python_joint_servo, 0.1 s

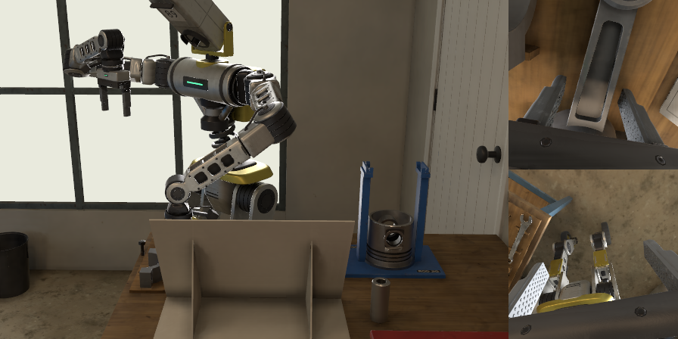R joints 98 43 -69 125 -69 108 -93, 311 -142 354, 0 0 -100, 0 -100 0, 110. L joints 84 54 -117 90 -94 58 -8, 438 319 35, 0 0 -100, 72 69 0, 61. Torso joints 475. Base. Camera 1295 1441 737, -67 -67 -30, -71 71 0
right.servo_j([1.710, 0.752, -1.196, 2.189, -1.202, 1.884, -1.625])
right.gripper.move(0.110)
left.servo_j([1.463, 0.947, -2.048, 1.577, -1.644, 1.009, -0.140])
left.gripper.move(0.061)
torso.move(0.475)
base.move(0.000, 0.000, 0.000)

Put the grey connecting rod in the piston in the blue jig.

left.servo_j([1.446, 0.939, -2.050, 1.563, -1.651, 0.992, -0.141])
